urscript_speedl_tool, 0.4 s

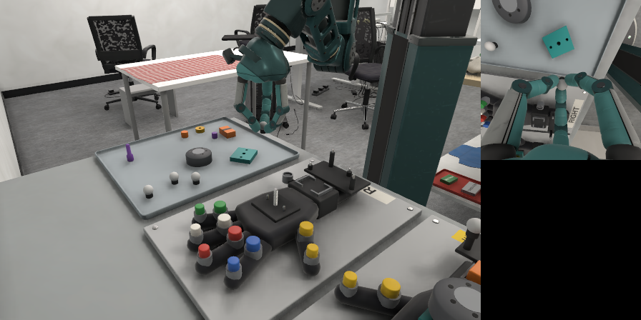R 38 237 597, -1 100 1, 96 1 27, 12, tips 0 -12 152, 14 8 152, -12 7 152. Base. Camera 332, -1 47 88, 100 3 0

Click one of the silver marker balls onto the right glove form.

speedl(in_tool([-0.206, 0.118, -0.046, 0.00, -0.01, -0.49]), a=5)
rq_move(255)
set_thumb([0.000, 0.000, 0.000])
set_index([0.000, 0.000, 0.000])
set_middle([0.000, 0.000, 0.000])
set_base([0.000, 0.000, 0.000])
